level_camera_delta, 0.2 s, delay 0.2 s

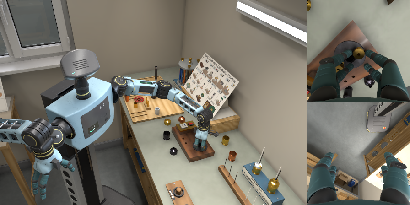R -343 751 564, 0 100 0, 51 0 86, 112, tips 19 -66 131, 19 66 131, -19 66 131, -19 -66 131. L 276 1103 1072, 0 100 0, -36 0 -93, 28, tips 19 22 131, 19 -23 131, -19 -20 130, -19 20 130. Base. Camera 1175, 0 59 80, 100 0 0

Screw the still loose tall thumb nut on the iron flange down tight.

R500500500 L503500481500379500499t500501500i500500500m500499500r500501501
